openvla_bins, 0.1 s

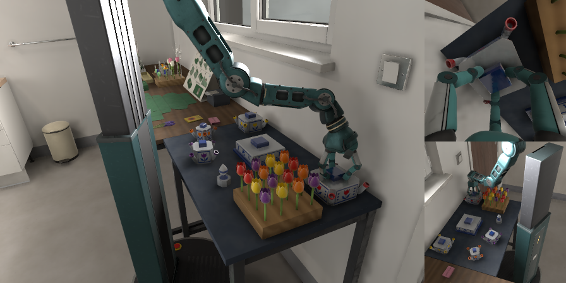R 396 100 899, 7 89 46, -78 -24 58, 49, tips 0 -33 152, 25 15 152, -31 18 152. Base. Camera 608, -7 -88 -46

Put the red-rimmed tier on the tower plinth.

128 128 128 128 128 128 57 128 128 128 128 128 128 128 128 128 128 128 128
